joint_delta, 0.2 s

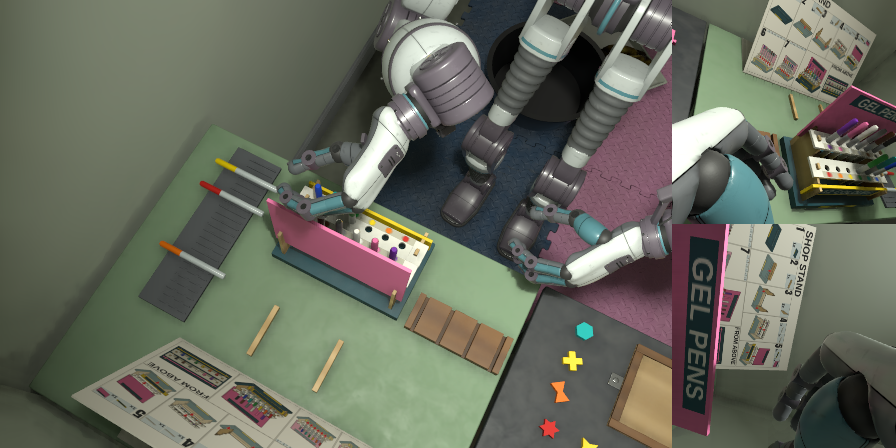R joints 31 13 -23 131 -33 -88 -36, 637 -229 320, 40 -82 -42, 90 43 1, 22, tips 21 37 154, 30 79 155, 5 79 154. L joints 0 21 0 133 57 -70 49, 442 87 163, -12 -88 -47, -95 -3 31, 40, tips 21 -28 153, 30 -88 155, 6 -88 154. Torso joints 526. Camera 927 47 1147, -30 -22 -93, -57 82 -1

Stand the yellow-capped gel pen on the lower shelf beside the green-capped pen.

R542502543497578435542500t500499499i500500499m500499500 L500500500501499500501501t500501500i500500500m500500500
